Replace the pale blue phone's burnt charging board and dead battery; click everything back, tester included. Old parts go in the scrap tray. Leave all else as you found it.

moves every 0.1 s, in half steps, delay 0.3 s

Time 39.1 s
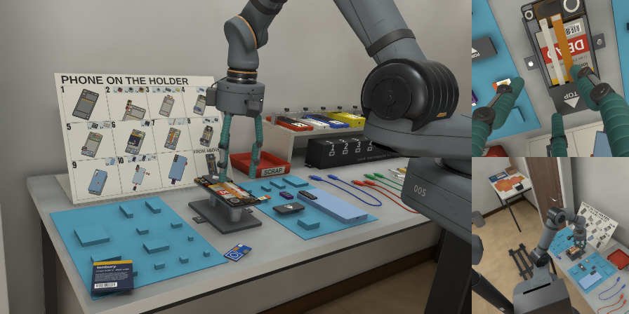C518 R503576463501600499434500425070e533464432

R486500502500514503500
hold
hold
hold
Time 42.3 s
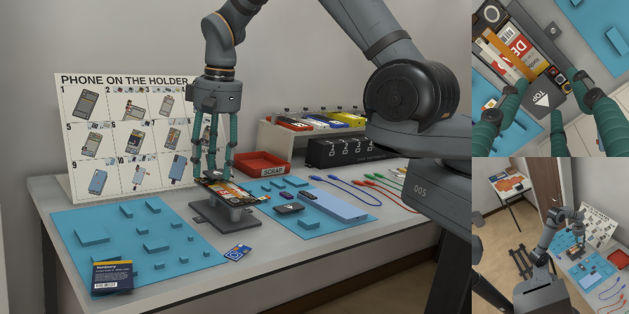C518 R498575462501600499418500443059e532464430

R605504462
R604506464501500498500
R593514468
R582524472
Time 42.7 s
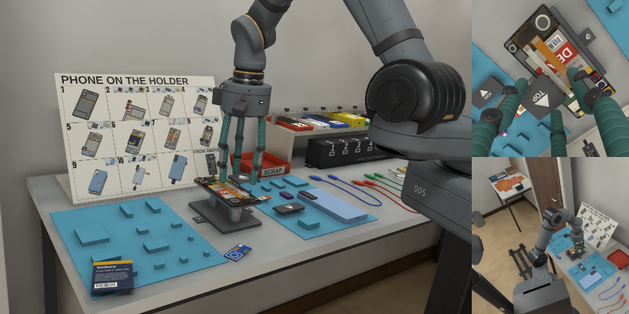C518 R517576456499600499418499443059e544457425

R576538473
R575550475e524518511
R557542481
R537526488
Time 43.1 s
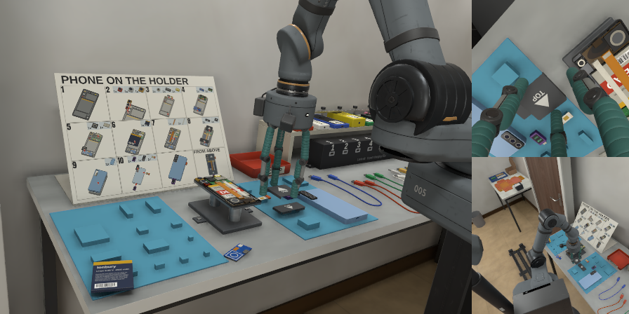C518 R537580449499600500418499443059e552455424

R515512497
hold
hold
R500500500e507504488
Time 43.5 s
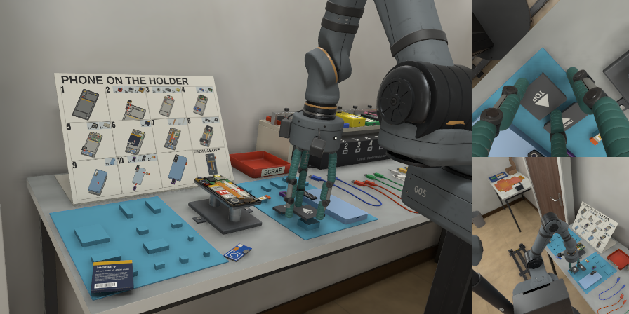C518 R547587446500600500418500443059e555458427

hold
hold
hold
R501510498
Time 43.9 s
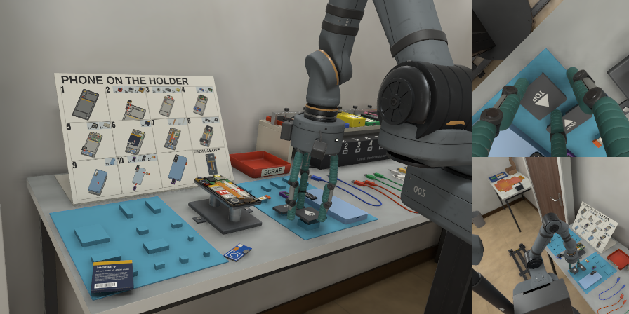C518 R548588446500600500418500443059e556459425

R504518495
R502518497
R501514498
R500508500e504512495
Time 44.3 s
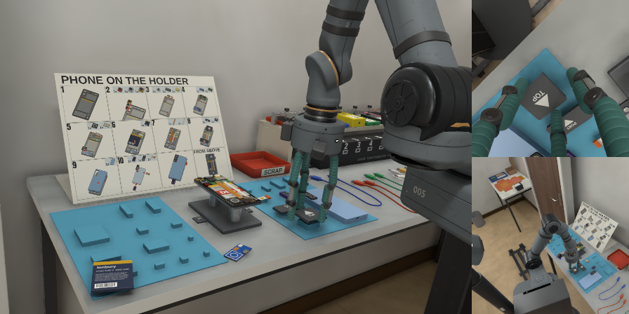C518 R548589445500600500418500443059e555460426

R500502500500500500510
R500502500502500501507
hold
hold
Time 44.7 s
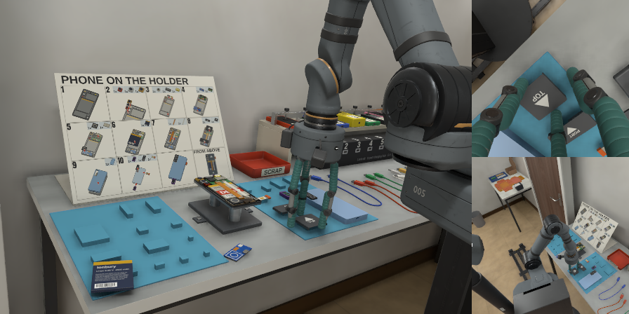C518 R548591445500600500418500443059e555462426

hold
hold
hold
R496486502
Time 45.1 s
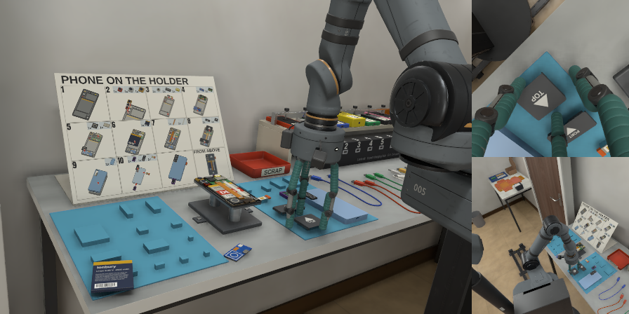C518 R548592445499600500418500443066e556462426

R488468503499500502477
R466452512495500506500
R444446520493500510500
R445454518493500510500
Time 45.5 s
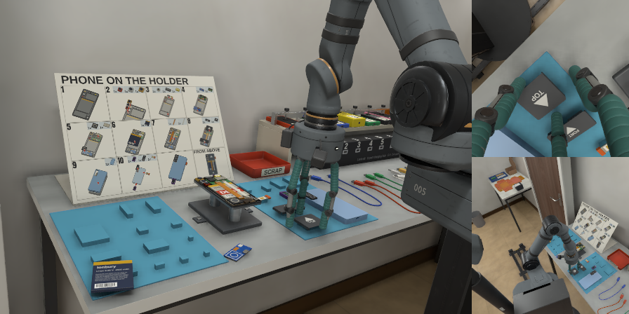C518 R547588446499600500418499443065e556460424

R455468513494500508500
R453482515495500509500
R444492520494500511500
R424496527490500513500
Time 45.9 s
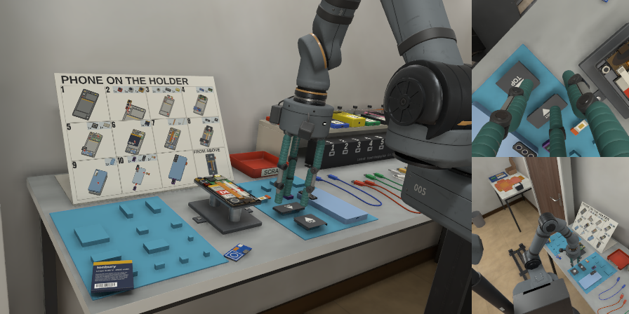C518 R536578449493600495418492443043e555457422

R411496530489500517500
R429502523492500514500
R456506514494500511500
R480504507
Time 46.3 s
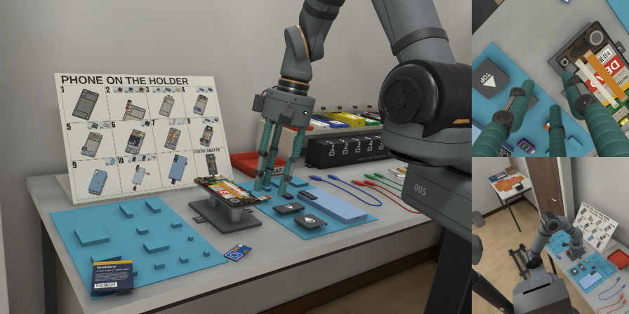C518 R523577453486599490419483444043e549460428

hold
hold
R500500500
hold
